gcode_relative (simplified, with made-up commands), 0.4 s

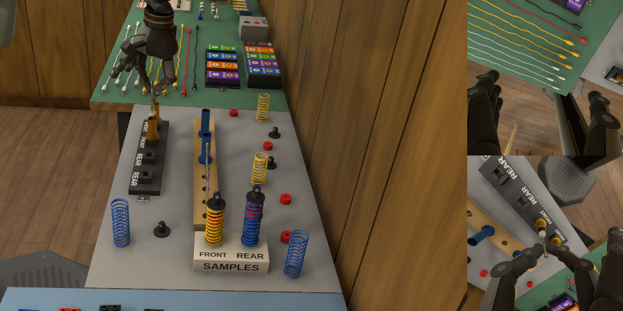R 380 -109 976, -6 8 -99, -61 79 10, 1, tips 0 -11 145, 23 92 138, 0 8 146, -23 92 138. L 445 276 1079, 0 0 -100, 0 -100 0, 126, tips 0 76 145, 23 -74 147, 0 -74 147, -23 -74 147. Base. Camera 153 -1054 1451, 35 76 -55, 93 -37 8

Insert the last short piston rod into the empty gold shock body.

T1 G91 G1 X-0.4 Y-2.2 Z-5.5 A-0.7 B1.8 C-0.1 S0.0
